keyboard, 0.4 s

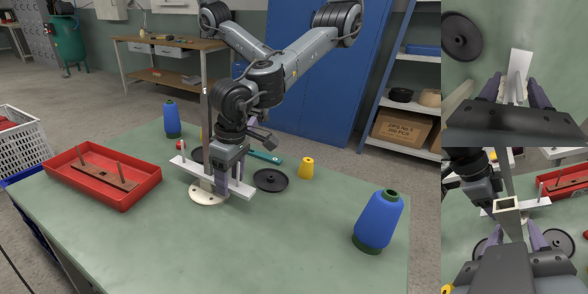R 36 308 569, -49 52 -70, -82 0 57, 54. L 20 368 438, 0 100 0, -58 0 -81, 57. Base. Camera 1171, 0 52 85, 100 1 0

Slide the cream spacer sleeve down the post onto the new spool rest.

R> a4 f4 s5 x30
